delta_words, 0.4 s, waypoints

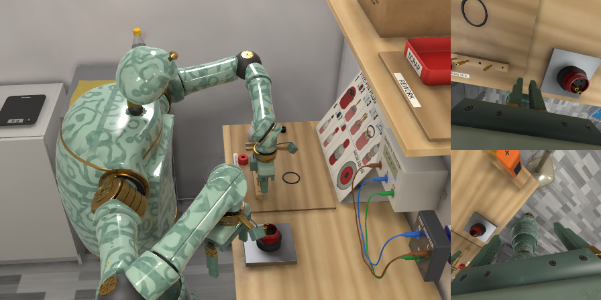R -10 904 758, 0 100 0, -55 0 -84, 110. L 98 1096 1182, -1 100 0, 3 0 -100, 14. Base. Camera 1216, -1 63 78, 100 2 0

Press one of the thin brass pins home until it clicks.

R right 0 tipaway 0 L right 4 up 6 near 87 ccw 15 B500500500
